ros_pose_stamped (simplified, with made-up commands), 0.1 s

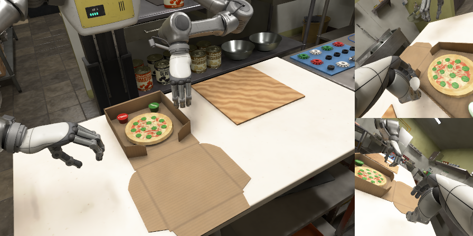R 677 -253 128, 11 41 -91, 24 87 43, 47, tips 13 19 134, 25 83 135, 6 82 135, -11 83 131. L 546 72 102, -1 1 -100, -91 42 1, 33, tips 15 -26 134, 25 -75 135, 6 -75 135, -11 -76 131. Base. Camera 1213 -247 579, -73 33 -60, 47 88 -8
right_pose: {position: {x: 0.6769, y: -0.2533, z: 0.1282}, orientation: {x: 0.131, y: 0.967, z: 0.216, w: 0.029}}
right_gripper: {position: 0.0474}
right_thumb: {thumb_x: 0.0134, thumb_y: 0.0190, thumb_z: 0.1337}
right_index: {index_x: 0.0248, index_y: 0.0826, index_z: 0.1353}
right_middle: {middle_x: 0.0065, middle_y: 0.0825, middle_z: 0.1352}
right_ring: {ring_x: -0.0114, ring_y: 0.0832, ring_z: 0.1314}
left_pose: {position: {x: 0.5465, y: 0.0720, z: 0.1018}, orientation: {x: 0.538, y: -0.843, z: -0.005, w: 0.001}}
left_gripper: {position: 0.0326}
left_thumb: {thumb_x: 0.0146, thumb_y: -0.0264, thumb_z: 0.1344}
left_index: {index_x: 0.0249, index_y: -0.0753, index_z: 0.1353}
left_middle: {middle_x: 0.0064, middle_y: -0.0752, middle_z: 0.1352}
left_ring: {ring_x: -0.0113, ring_y: -0.0758, ring_z: 0.1314}
base: {forward: 0.0000, left: 0.0000, turn_left: 0.000}

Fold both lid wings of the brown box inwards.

right_pose: {position: {x: 0.6771, y: -0.2531, z: 0.1282}, orientation: {x: 0.131, y: 0.967, z: 0.216, w: 0.029}}
right_gripper: {position: 0.0477}
right_thumb: {thumb_x: 0.0135, thumb_y: 0.0187, thumb_z: 0.1337}
right_index: {index_x: 0.0248, index_y: 0.0827, index_z: 0.1353}
right_middle: {middle_x: 0.0065, middle_y: 0.0826, middle_z: 0.1352}
right_ring: {ring_x: -0.0115, ring_y: 0.0838, ring_z: 0.1314}
left_pose: {position: {x: 0.5466, y: 0.0722, z: 0.1017}, orientation: {x: 0.538, y: -0.843, z: -0.005, w: 0.001}}
left_gripper: {position: 0.0325}
left_thumb: {thumb_x: 0.0143, thumb_y: -0.0266, thumb_z: 0.1344}
left_index: {index_x: 0.0249, index_y: -0.0759, index_z: 0.1352}
left_middle: {middle_x: 0.0064, middle_y: -0.0750, middle_z: 0.1351}
base: {forward: 0.0022, left: -0.0037, turn_left: 0.000}
